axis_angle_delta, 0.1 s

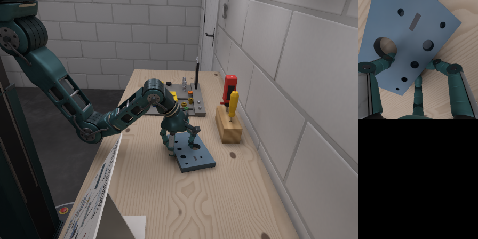R 531 -36 15, 1 -2 -100, -95 -31 0, 55, tips 0 -60 152, 22 13 149, -19 11 148. Base. Camera 514 -731 547, 4 86 -51, 100 -2 4

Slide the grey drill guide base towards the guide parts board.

position: -1.4 4.6 0.2; rotation: 0.29 0.06 0.95 3.6; gripper: 4.0; thumb: 0.0 4.3 -0.8; index: -2.3 -1.3 -1.3; middle: 1.5 -0.9 -0.9
base: 0.0 0.0 0.0
